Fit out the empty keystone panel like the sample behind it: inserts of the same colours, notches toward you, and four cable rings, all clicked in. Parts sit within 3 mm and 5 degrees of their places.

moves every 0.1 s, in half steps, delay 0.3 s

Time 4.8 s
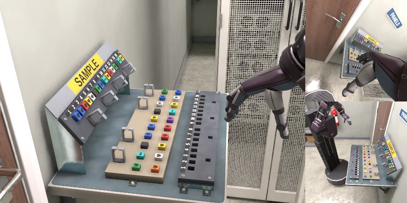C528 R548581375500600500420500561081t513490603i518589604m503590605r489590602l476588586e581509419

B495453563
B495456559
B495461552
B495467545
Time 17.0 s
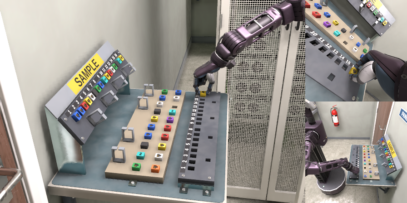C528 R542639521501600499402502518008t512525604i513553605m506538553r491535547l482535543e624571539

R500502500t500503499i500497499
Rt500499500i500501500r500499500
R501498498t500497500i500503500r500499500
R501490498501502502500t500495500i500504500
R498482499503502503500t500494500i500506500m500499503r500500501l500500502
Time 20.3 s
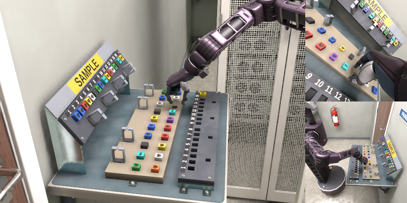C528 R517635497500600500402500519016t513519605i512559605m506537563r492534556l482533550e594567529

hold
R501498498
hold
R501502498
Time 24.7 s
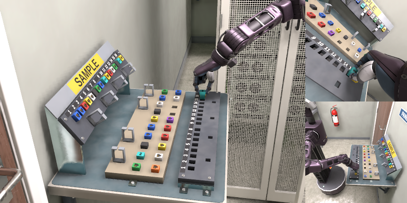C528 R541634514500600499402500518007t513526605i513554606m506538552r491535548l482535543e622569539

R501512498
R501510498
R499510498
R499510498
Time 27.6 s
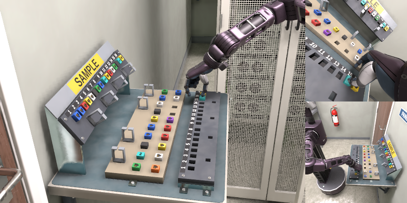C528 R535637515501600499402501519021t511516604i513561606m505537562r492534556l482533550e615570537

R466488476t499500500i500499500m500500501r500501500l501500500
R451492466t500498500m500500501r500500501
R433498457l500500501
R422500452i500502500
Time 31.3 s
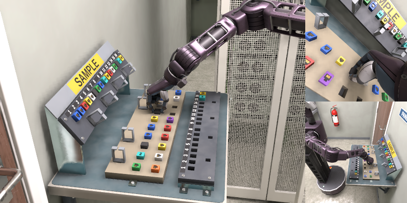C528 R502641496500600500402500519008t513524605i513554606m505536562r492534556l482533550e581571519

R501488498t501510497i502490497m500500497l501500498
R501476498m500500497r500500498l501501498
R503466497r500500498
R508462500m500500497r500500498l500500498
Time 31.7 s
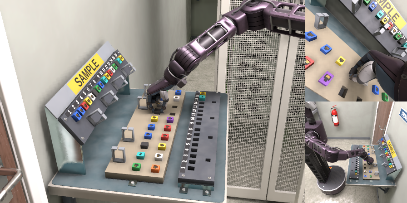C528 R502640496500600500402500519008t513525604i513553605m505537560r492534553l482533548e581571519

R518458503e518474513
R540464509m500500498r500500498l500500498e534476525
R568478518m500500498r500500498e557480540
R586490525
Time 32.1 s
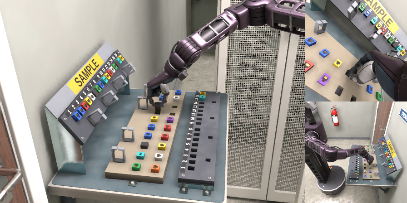C528 R503634496500600500402500519007t513525604i513553605m505537556r492534551l482533546e582568520

R593496527
R595500527m500501498r500501499l500501499
R593500525
R584504524
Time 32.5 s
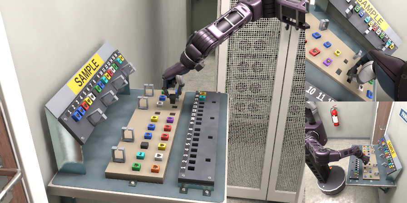C528 R517630501500600500402500519007t513525604i513553605m505537554r492533549l482534544e593564528

R570510519
R545516512t501509498r500501499l500501499
R522520504
R504518499
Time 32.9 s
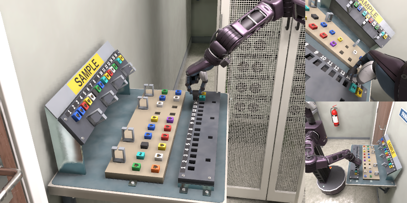C528 R535630507499600500402499519008t513525604i513553605m505538552r492534548l482535544e612567536

hold
hold
hold
hold
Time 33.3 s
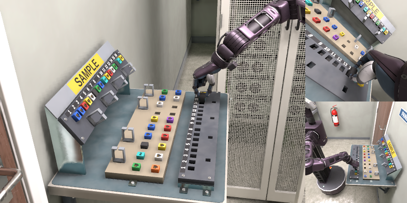C528 R540634508500600500402500519008t513525604i513553605m505538552r492535547l482535543e618569538

hold
hold
hold
R499498498
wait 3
R499500498
R500502500498502501500
R500506500498502499500
R500508500
R499510498e496496499
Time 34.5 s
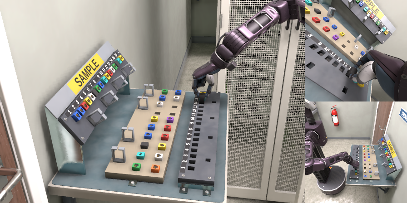C528 R539634508500600500402500519008t513525604i513553605m505538552r492535547l482535543e617569538

R501512498
R501512498
R501512498
R499510498
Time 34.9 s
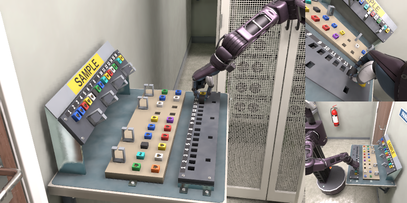C528 R539636508501600498402501520008t513525604i513553605m505538552r492535547l482535543e617569538

R499510498
R501506498
R501502498
hold
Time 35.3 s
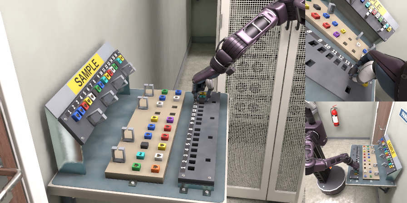C528 R539639508501600498402501520008t513525604i513553605m505538552r492535547l482535543e616570537

hold
R501500498t501506499i500495499r500501500
R499502498t500501500i500499500r500501500
Rt500498500i500502500r500499500
R499500498t500496500i500504500r500499500
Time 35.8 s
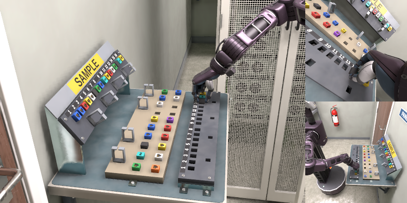C528 R539639508501600498402501520008t513525604i513553605m505538552r492535547l482535543e616570537

R499492498502500501500t500494500i500506500m500500502r500499501l500499501
R498482499t500494500i500506500m500499505r500499503
R494478500502498501500t500496500i500503500l500498504
R485482500t500499500m500500505r500499506l500499503
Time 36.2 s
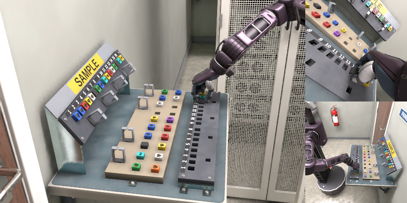C528 R539639508501600499402501520012t513522605i513556606m505538552r492535547l482535543e615570537

R478490502m500500505l501499505
R476498503m500500505
R482510503r499500502l501499503
R488518501
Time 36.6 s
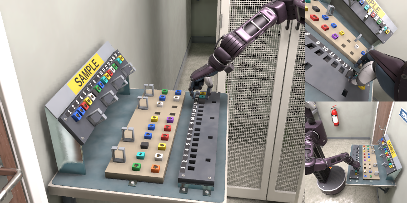C528 R537636508500600500402500519018t513518605i513560606m505537558r492533552l482533546e615569537

R496522499l500500501
R500530500
R501532502t501503500
hold
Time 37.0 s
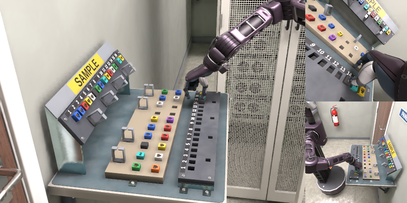C528 R533637509500600500402500519020t512516605i513560606m505537562r491533555l482533550e612569536

Rt502503500
Rt502504500
R499526504
R499512504t503505501
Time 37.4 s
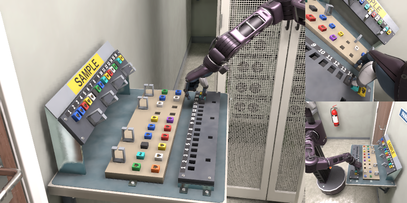C528 R534637509500600500402500519020t511516604i513560606m505537562r491533555l482533550e611569536

R497496505t502505501i499499500e504492501
R490488509t501504500i500495499e502490499
R479486514t500509498i501490498m500500497r500500498l500500498
R467490528t499500500i500499500m499500500r500501500l500500501
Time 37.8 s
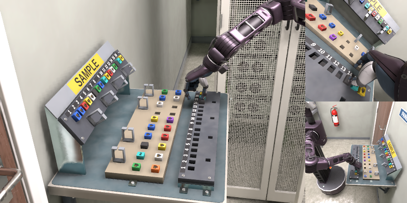C528 R534637509501600499402501519020t513516604i513560606m505537562r491533555l482533550e611569536

R450492542i499503500m500500501r500500501l500500501
R433498557i499505501
R425500565t500498500
R430500562
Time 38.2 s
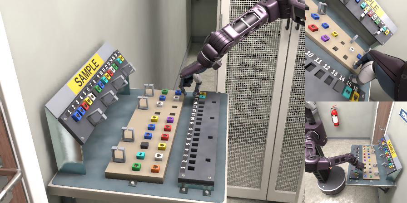C528 R528635514500600500402500519011t513522604i513555605m505537561r491534554l482533550e610567536

R443500548
R461502532e466506483
R476506519e478506488
R490504509e488502493
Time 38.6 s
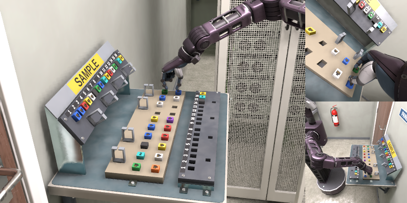C528 R513635527500600500402500519015t513520604i513559605m505537563r491533556l482533550e600567532

hold
hold
hold
hold
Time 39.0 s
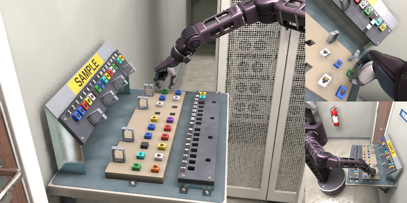C528 R508636531500600500402500519016t513520604i513559605m505537563r491533556l482533550e594568529

hold
R504498499
hold
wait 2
R501512496
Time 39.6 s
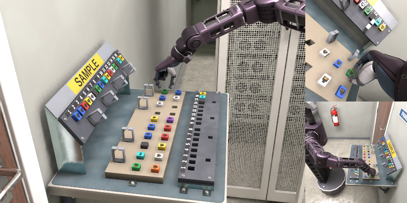C528 R509636531500600500402500519016t513520604i513559605m505537563r491533556l482533550e594568529

R501526496
R501526498
R501516498
hold
hold
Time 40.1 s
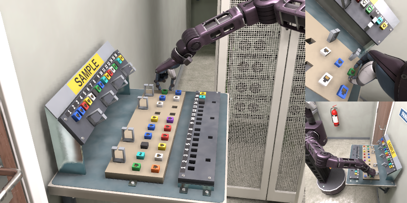C528 R509639531500600500402500519016t513520604i513559605m505537563r491533556l482533550e594570529

hold
Rt500505500i500495500
hold
Rt500505500i500494500
Rt500504500i501494500
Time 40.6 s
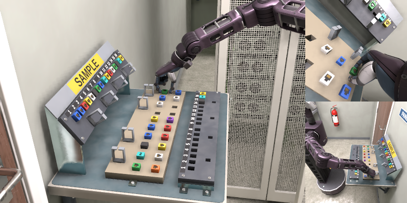C528 R509641531500600500402500519016t513520604i513559605m505537563r491533556l482533550e594571528

Ri500499500
Rt500502499i501495498r500500499l500500499
Rt500507498i501491497m500500497r500500498l500500498
Rt501508498i502489497r500500497l501500498
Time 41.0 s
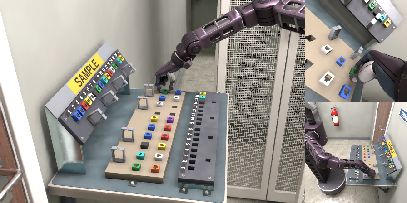C528 R509641531500600500402500519009t513524605i513554606m505537563r491533556l482533550e594571528

R501494498l501501498
R503488497m500500497r500500498l501501498
R503476497r500500498l501500498
R503466497m500500497r500500498l500500498
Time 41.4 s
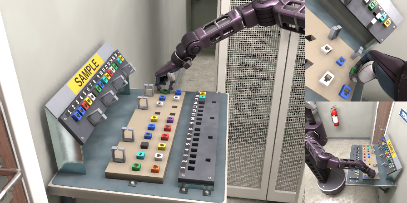C528 R509641531500600500402500519008t513525604i513553605m506537560r491533554l482533549e593571528

R507460494
R515456485i500491497m500500497r500500498l500500498
R532464466
R553478445m500500498r500501498l500501498
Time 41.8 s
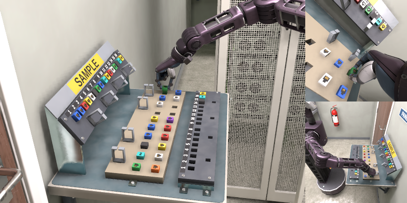C528 R509636531500600500402500519008t513525604i514553605m506537557r492533551l482533546e595569529

R567490431i501492498m500500498r500501498e547484520
R572496425
R572500425
R572500425
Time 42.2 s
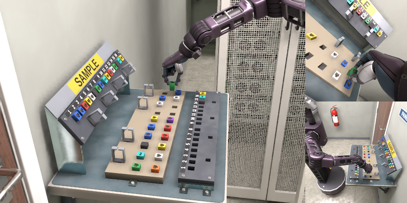C528 R517630523500600500402499519008t513524605i513553605m506537555r492534549l482534544e601565532

R567504431t500509497m500501499r500501499l500501499
R556510442
R536518460
R517522480
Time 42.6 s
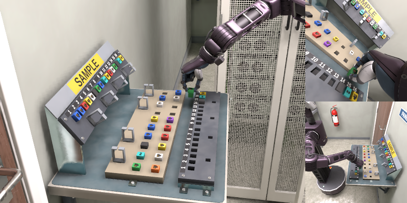C528 R532629508499600500402499519008t513525605i513553605m506537553r492534548l482535544e610565535

R504518493
R501508498t501508498r500501499
R501502498
hold
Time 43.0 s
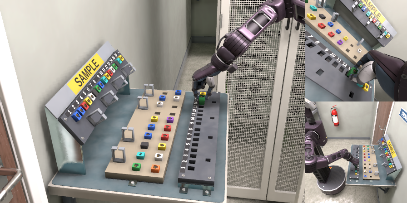C528 R538633501500600500402500519008t513525604i513553606m506538552r492535547l481536543e612567536

hold
R499500498
R498502501499498502500
R498504501
R499508498
R499510498e498496501
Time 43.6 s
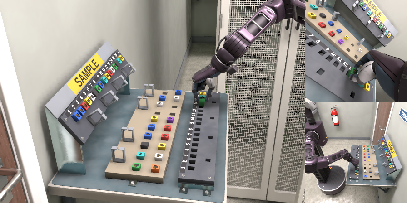C528 R538634501500600500402500519008t513525604i513553606m506538552r492536547l481536543e612567536

R499512498
R501510498
R501512498
R501510498
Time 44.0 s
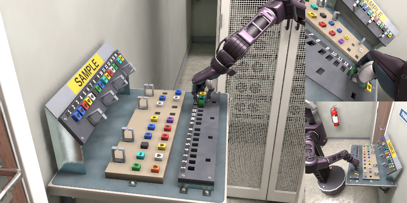C528 R538636501499600499402499518008t513525604i513553606m506538552r492536547l481536543e612568536

R501510498
R501508498
hold
R501500498
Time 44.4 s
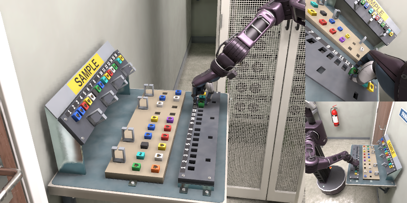C528 R538638501499600499402499518008t513525604i513553606m506538552r492536547l481536543e611569536

hold
Rt500507498
Rt500503499i500496499
R501500498t500499500i500501500
Rt500497500i500503500
Rt500495500i500504500
R499494498t500493500i500507499m500500502r500500501l500500501
R498486499501502498500t500496500m500499505r500498505l500498504
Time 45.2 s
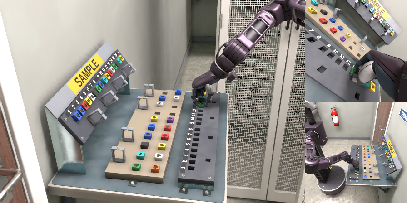C528 R538639501499600499402499518010t513524604i512555606m506538552r492536547l481536543e611569536

R494480500i500503500r500499504l501497504e502498501
R486480502m500500505r500499506l500499503e498502499
R480488504m500500505l500500501e493502498
R476494505r500499504l500500501
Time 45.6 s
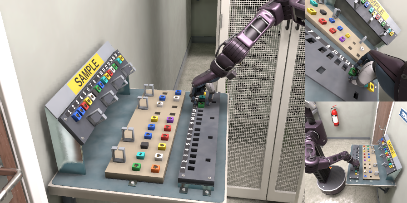C528 R538638501500600500402500519018t513518604i513561605m506537556r492535549l481534545e611568536

R480506504m499499503r500500502l500500501
R488516501
R494522500r500500501l500500501
R498528501l501499502
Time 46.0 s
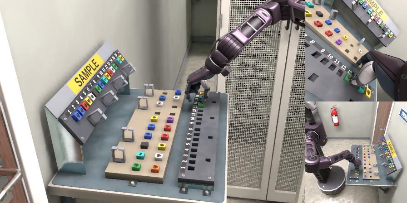C528 R534636503500600500402500519018t513518604i513561605m506537561r492534554l482533547e609569535

R500530500t501502501
hold
Rl500500501
Rt503501502
